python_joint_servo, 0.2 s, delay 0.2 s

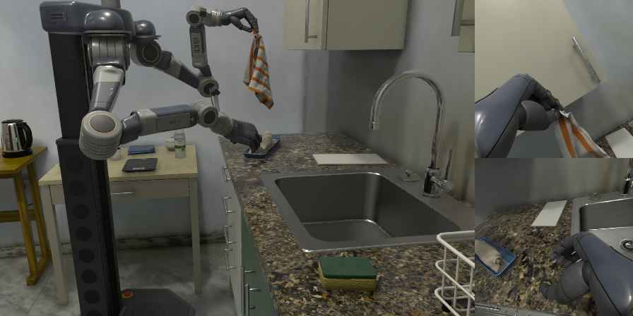R joints 76 51 -105 109 61 -33 49, 462 -80 1032, 0 77 -64, 100 0 0, 42, tips 15 18 124, 21 75 125, 4 76 125, -13 76 122, -28 77 109. L joints 34 67 -23 125 32 -94 28, 505 202 1391, 70 -14 -70, -71 0 -71, 0, tips 13 -47 123, 22 -54 127, 3 -47 125, -13 -47 122, -28 -49 109. Torso joints 698. Base. Camera 468 -1353 1334, -2 96 -27, 100 2 -1
right.servo_j([1.325, 0.898, -1.824, 1.905, 1.071, -0.569, 0.853])
right.gripper.move(0.042)
right.move_thumb(0.015, 0.018, 0.124)
right.move_index(0.021, 0.075, 0.125)
right.move_middle(0.004, 0.076, 0.125)
right.move_ring(-0.013, 0.076, 0.122)
right.move_little(-0.028, 0.077, 0.109)
left.servo_j([0.601, 1.161, -0.399, 2.174, 0.560, -1.648, 0.493])
left.gripper.move(0.000)
left.move_thumb(0.013, -0.047, 0.123)
left.move_index(0.022, -0.054, 0.127)
left.move_middle(0.003, -0.047, 0.125)
left.move_ring(-0.013, -0.047, 0.122)
left.move_little(-0.028, -0.049, 0.109)
torso.move(0.698)
base.move(0.000, 0.000, 0.000)

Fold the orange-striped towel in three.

right.servo_j([1.321, 0.898, -1.822, 1.901, 1.074, -0.568, 0.852])
right.move_thumb(0.015, 0.019, 0.124)
right.move_little(-0.028, 0.078, 0.109)
left.servo_j([0.600, 1.159, -0.402, 2.170, 0.557, -1.644, 0.493])
left.move_thumb(0.019, -0.076, 0.106)
left.move_index(0.019, -0.032, 0.116)
left.move_middle(0.005, -0.039, 0.120)
left.move_ring(-0.013, -0.048, 0.122)
base.move(-0.045, -0.110, 0.072)
